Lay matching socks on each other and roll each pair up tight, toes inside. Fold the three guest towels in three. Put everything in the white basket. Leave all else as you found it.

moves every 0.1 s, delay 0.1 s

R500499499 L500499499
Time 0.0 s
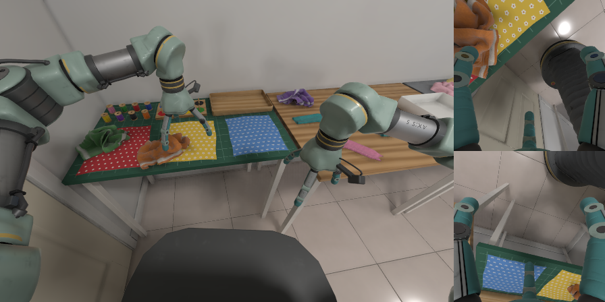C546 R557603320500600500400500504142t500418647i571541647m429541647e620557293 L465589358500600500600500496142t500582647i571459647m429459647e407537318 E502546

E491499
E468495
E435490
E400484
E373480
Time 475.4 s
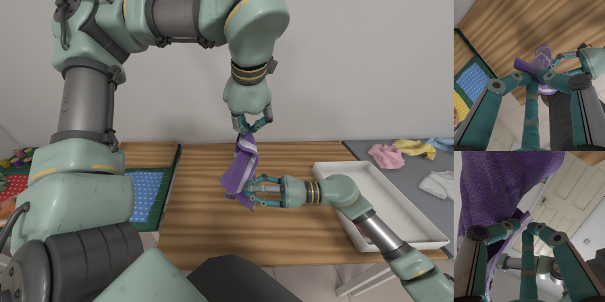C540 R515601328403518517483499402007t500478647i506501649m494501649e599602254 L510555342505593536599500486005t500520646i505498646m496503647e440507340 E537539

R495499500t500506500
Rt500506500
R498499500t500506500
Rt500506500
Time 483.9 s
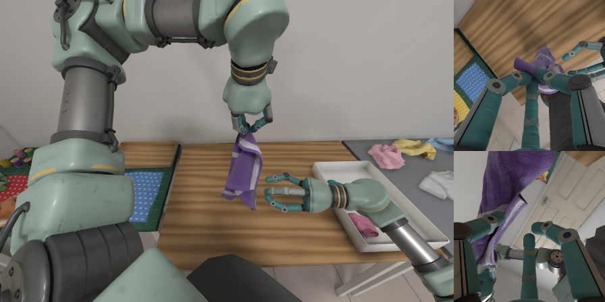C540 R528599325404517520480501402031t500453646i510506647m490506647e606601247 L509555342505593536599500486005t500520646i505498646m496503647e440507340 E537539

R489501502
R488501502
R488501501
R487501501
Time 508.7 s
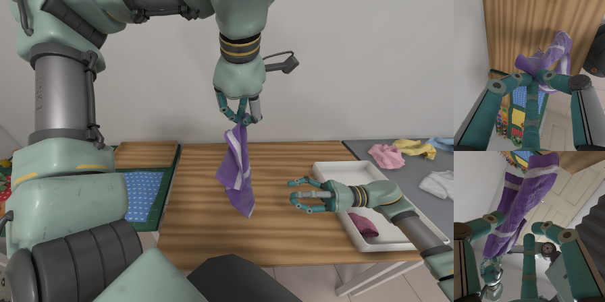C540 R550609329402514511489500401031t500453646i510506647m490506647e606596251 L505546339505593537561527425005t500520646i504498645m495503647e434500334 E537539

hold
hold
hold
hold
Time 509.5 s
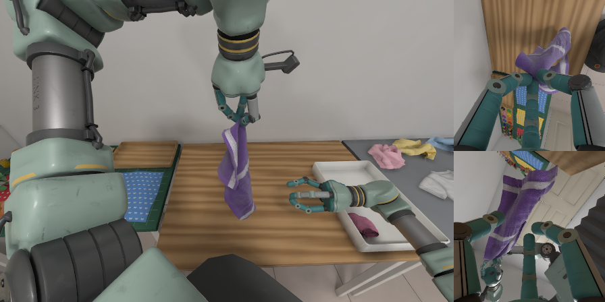C540 R550610329402514511489500401031t500453646i510506647m490506647e605595253 L505545339506593537557528422005t500520646i504498645m495503647e434499333 E537539

hold
hold
hold
hold
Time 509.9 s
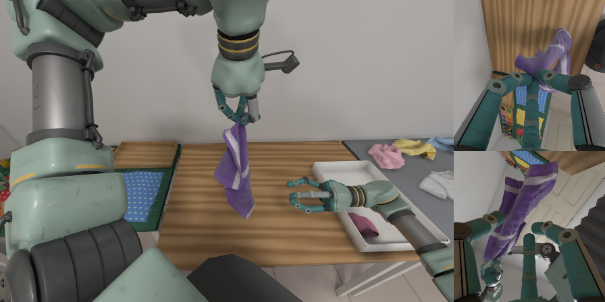C540 R550610329402514511489500401031t500453646i510506647m490506647e605595253 L505545339506593537557527422005t500520646i504498645m495503647e434499333 E537539

hold
hold
hold
hold
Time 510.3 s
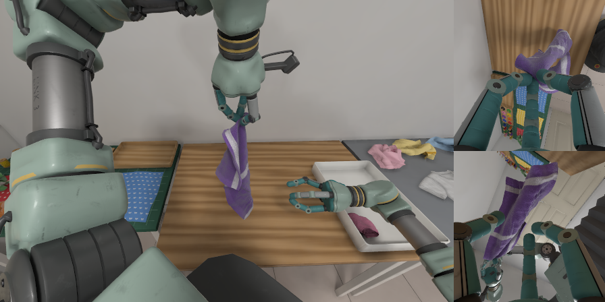C540 R550610329402514511489500401031t500453646i510506647m490506647e605595253 L505545339506593537557527422005t500520646i504498645m495503647e434499333 E537539

hold
hold
hold
hold
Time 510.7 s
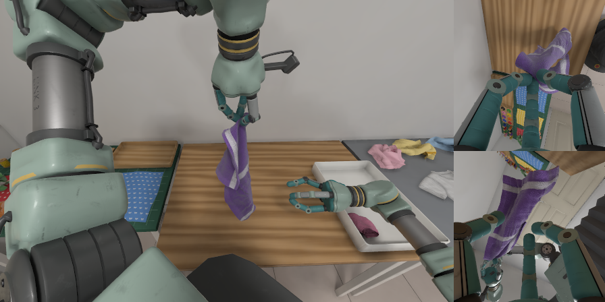C540 R550610329402514511489500401031t500453646i510506647m490506647e605595253 L505545339506593537557527422005t500520646i504498645m495503647e434499333 E537539

hold
hold
hold
hold
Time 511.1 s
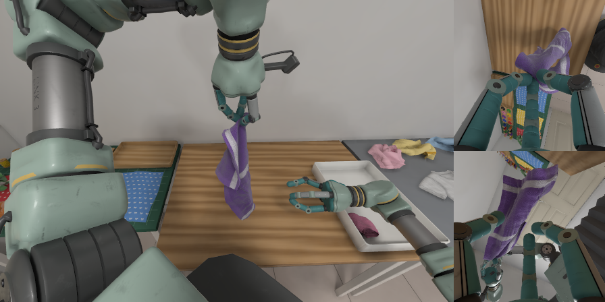C540 R550610329402514511489500401031t500453646i510506647m490506647e605595253 L505545339506593537557527422005t500520646i504498645m495503647e434499333 E537539

hold
hold
hold
hold
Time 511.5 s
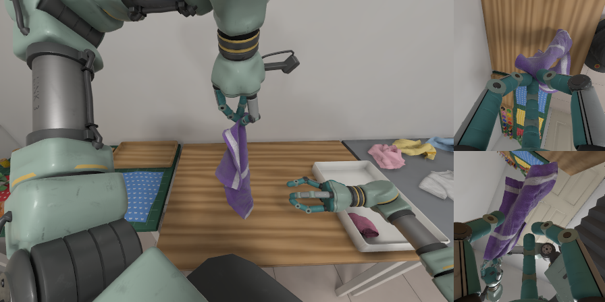C540 R550610329402514511489500401031t500453646i510506647m490506647e605595253 L505545339506593537557527422005t500520646i504498645m495503647e434499333 E537539

hold
hold
hold
hold
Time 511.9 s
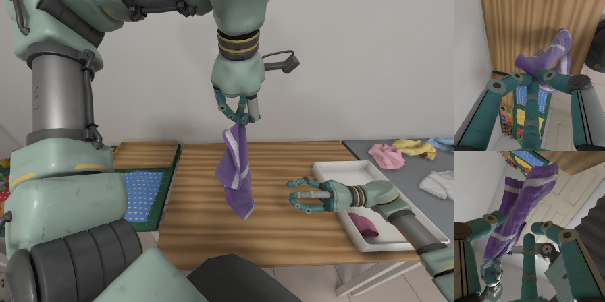C540 R550610329402514511489500401031t500453646i510506647m490506647e605595253 L505545339506593537557527422005t500520646i504498645m495503647e434499333 E537539

hold
hold
hold
hold
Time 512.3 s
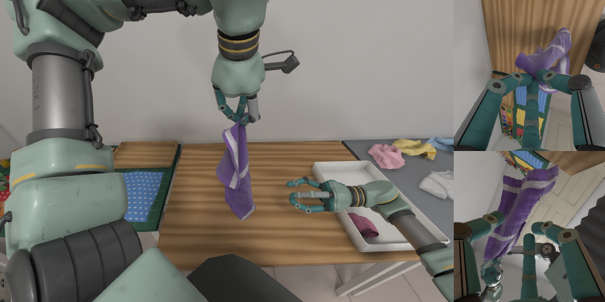C540 R550610329402514511489500401031t500453646i510506647m490506647e605595253 L505545339506593537557527422005t500520646i504498645m495503647e434499333 E537539

hold
hold
hold
hold
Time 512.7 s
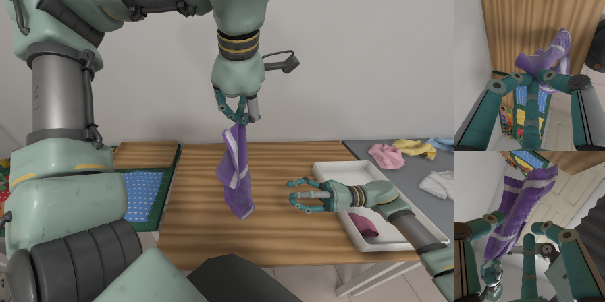C540 R550610329402514511489500401031t500453646i510506647m490506647e605595253 L505545339506593537557527422005t500520646i504498645m495503647e434499333 E537539

hold
hold
hold
hold
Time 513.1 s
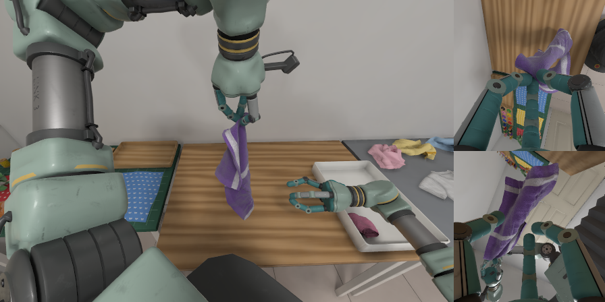C540 R550610329402514511489500401031t500453646i510506647m490506647e605595253 L505545339506593537557527422005t500520646i504498645m495503647e434499333 E537539

hold
hold
hold
hold
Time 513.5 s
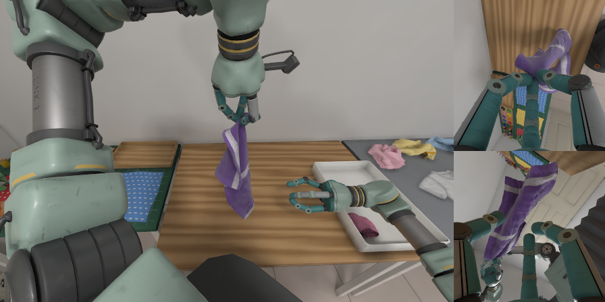C540 R550610329402514511489500401031t500453646i510506647m490506647e605595253 L505545339506593537557527422005t500520646i504498645m495503647e434499333 E537539

hold
hold
hold
hold
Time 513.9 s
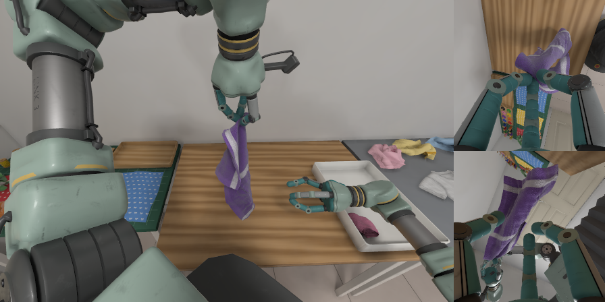C540 R550610329402514511489500401031t500453646i510506647m490506647e605595253 L505545339506593537557527422005t500520646i504498645m495503647e434499333 E537539

hold
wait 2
R505498495500500498500 L504500498500502501500
R510496492500500497500 L508502497500505502500
R518494489500500494500 L513505496499508503500
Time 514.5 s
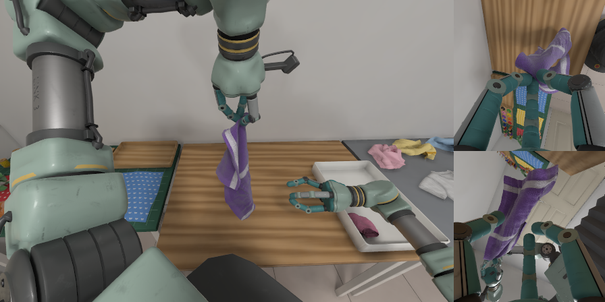C540 R550610329402514511489500401031t500453646i510506647m490506647e605595253 L505545339506593537557528422005t500520646i504498645m495503647e434499333 E537539

R524492486499501492500 L517508494499510504500
R528491484499501490500 L520511493498512505500
R530490482499501488500 L522514493498514506500
R530490482499501487500 L523517494498515506500
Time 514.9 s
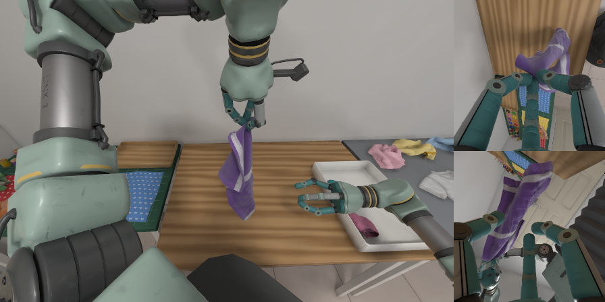C540 R557609326403522511489500401031t500453646i510506647m490506647e610592249 L509548338505593535548529417005t500520646i504499645m495503647e439499335 E537539

R529490483500501487500 L522519494498516506500
R527490484499501487500 L521520495498516506500i481510486
R524491485500501487500 L520521495498516506500
R522491485499501486500 L520523496498515505500m526509482
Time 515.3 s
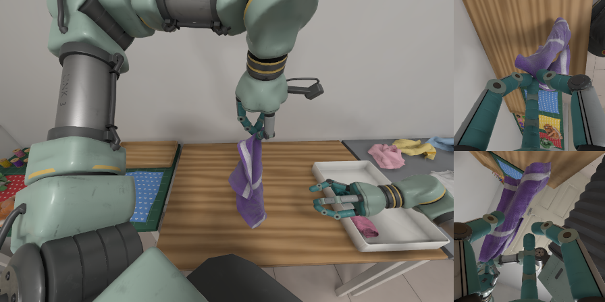C540 R566607321407535512487501401031t500453646i510506647m490506647e617586243 L516554336505594533532530410005t500520646i504499645m495503647e446500337 E537539

R521491485499501484500 L520525496498514505500
R520490486499501483500 L519527496497514504500
R518490486499501482500 L519529496497513504500
R515491489499501482500 L516531497497513504500
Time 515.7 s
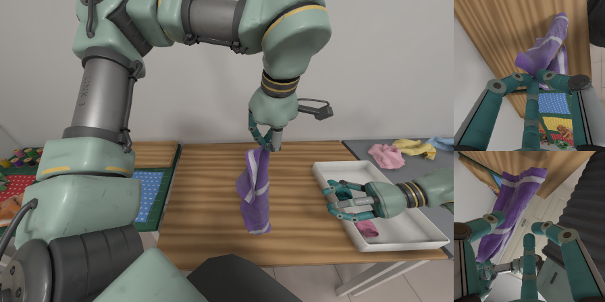C540 R573605317414549513486502401031t500453646i510506647m490506647e622578239 L522561335504595530516529406004t500520646i504499645m495503647e453503340 E537539

R511493491499501482500 L512531497498513503500
R506495494499500484500 L506530498498510502500
R502497496499500487500 L500529499498507501500
R499498498499500489500 L493528500498504500500
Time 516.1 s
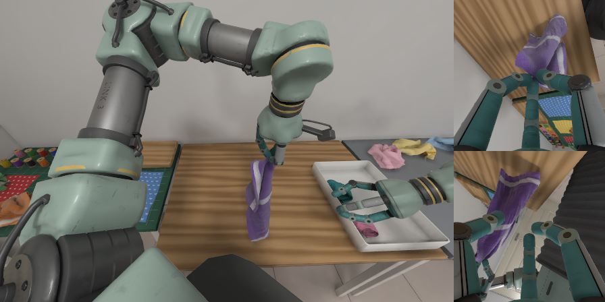C540 R577603314425565513486503401031t500453646i510506647m490506647e625571236 L527571335504596527502527404004t500520646i504499645m495503647e459508343 E537539

R496500500499500490500 L488527501498503499500
R495500501500500491500 L483527502498502498500
R494502501500500491500 L479526503498501498500
R494503501499500491500 L475526503498501498500
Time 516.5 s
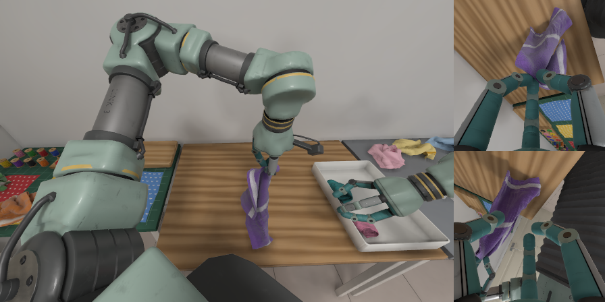C540 R577603314433573512486504401031t500453646i510506647m490506647e625567237 L524580335505597524498524403004t500520646i504499645m495503647e457513346 E537539

R493503501499500491500 L473525504498501499500
R493504501499500491500 L472525504498501499500
R492505501500500491500 L471525504498501499500
R492505502500500491500 L470525504498501498500
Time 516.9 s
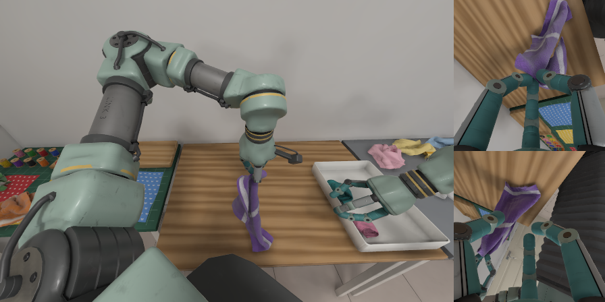C540 R576605315440579511486504401031t500453646i510506647m490506647e624565239 L517589337507597522497522403004t500520646i504499645m495503647e448520349 E537539

R491504502500500491500 L471525504498502498500
R491504502499500491500 L471525504498501498500
R492505502499501492500 L474523503498501499500
R494503501500501494500 L481517502
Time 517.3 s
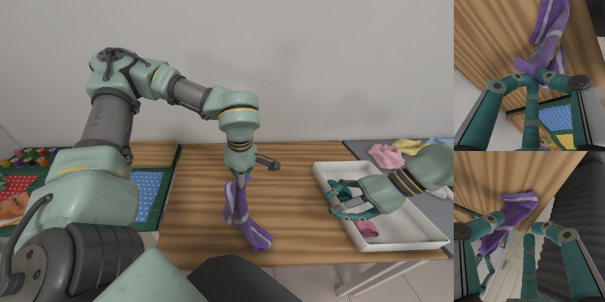C540 R574607316448584511487505401031t500453646i510506647m490506647e623563241 L508597338509598520496520402004t500520646i504499645m495503647e438527350 E537539

hold
hold
hold
hold
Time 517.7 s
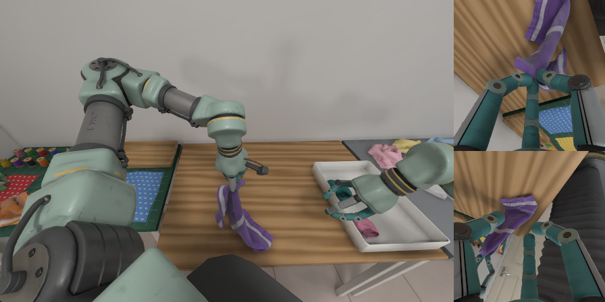C540 R573608316452587511486505401031t500453646i510506647m490506647e623562243 L504601339510598519496519402004t500520646i504499645m495503647e433531349 E537539

hold
hold
R497501500500500498500 L493506500498501499500
R494503502500500496500 L485514502497501498500
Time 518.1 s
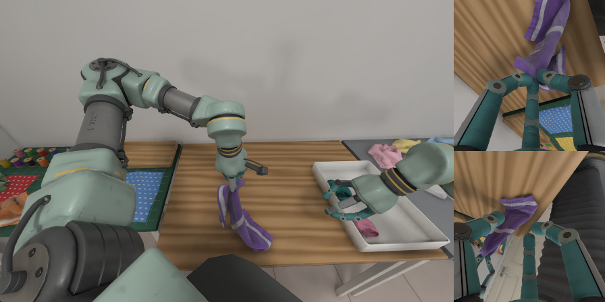C540 R572608316452587511486506401031t500453646i510506647m490506647e623562243 L504601339510598519496519402004t500520646i504499645m495503647e432531349 E537539

R490505503500501494500 L479521503497501497500
R487506504501501493500 L475523504497500497500
R486506504501501492500 L475523505498500497500
R486507504501501492500 L475524505497500498500
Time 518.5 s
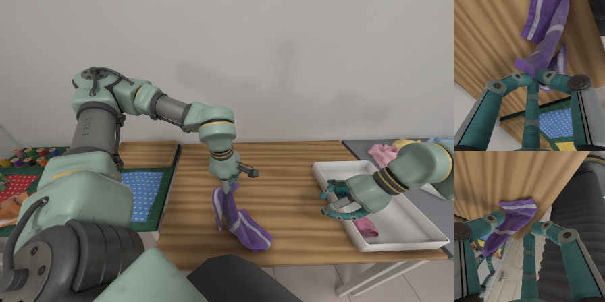C540 R570610318457589512486506401031t500453646i510506647m490506647e621562245 L499607340512598516496516401004t500520646i504499645m495503647e424536348 E537539

R486507505500501492500 L476524505498501498500
R485507505500501493500 L476524504497501498500
R484507506501501493500 L475523504498501498500
R484508505501501493500 L475523504497500497500
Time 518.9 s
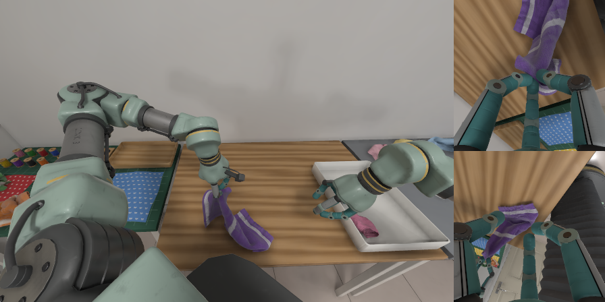C540 R566612319464593512486508401031t500453646i510506647m490506647e619561249 L491615342515598513495514401004t500520646i504499645m495503647e415543345 E537539

R483508505501501493500 L474522505
R484508505501501492500 L474522505498500497500
R484509505501501492500 L474521505498500498500
R484509505500501493500 L474521505497500498500
